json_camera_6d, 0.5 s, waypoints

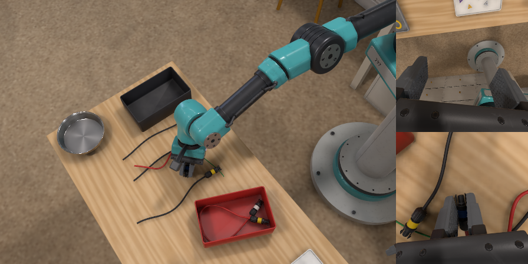R -33 113 1138, -9 80 59, -98 -18 9, 16. L 399 270 702, 5 45 89, -31 -84 44, 94. Camera 1084, -5 -45 -89
{"right": {"position": [-0.033, 0.113, 1.138], "rotation": [-0.175, 0.567, -0.805, -0.980, -0.179, 0.087], "gripper": 0.016}, "left": {"position": [0.399, 0.270, 0.702], "rotation": [-0.951, 0.293, -0.101, -0.307, -0.843, 0.443], "gripper": 0.094}}

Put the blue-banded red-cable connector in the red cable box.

{"right": {"position": [-0.031, 0.103, 1.123], "rotation": [-0.145, 0.571, -0.808, -0.986, -0.148, 0.073], "gripper": 0.000}, "left": {"position": [0.399, 0.270, 0.702], "rotation": [-0.951, 0.293, -0.100, -0.307, -0.843, 0.443], "gripper": 0.094}}
